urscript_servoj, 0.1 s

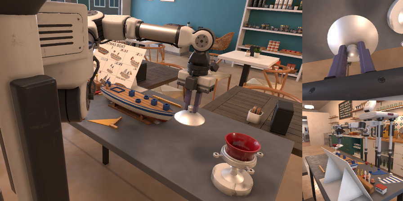R joints -47 106 83 118 73 88 -73, 642 -105 198, -1 1 -100, 0 -100 -1, 21. Torso joints 641. Base. Camera 22 -380 502, 75 53 -40, 61 -79 8
servoj([-0.8127, 1.8445, 1.4572, 2.0677, 1.2734, 1.5442, -1.2658])
rq_move(206)
set_torso([0.641])
set_base([0.000, 0.000, 0.0000])

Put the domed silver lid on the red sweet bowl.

servoj([-0.6695, 1.8758, 1.4602, 1.9826, 1.2453, 1.5498, -1.3256])
rq_move(254)
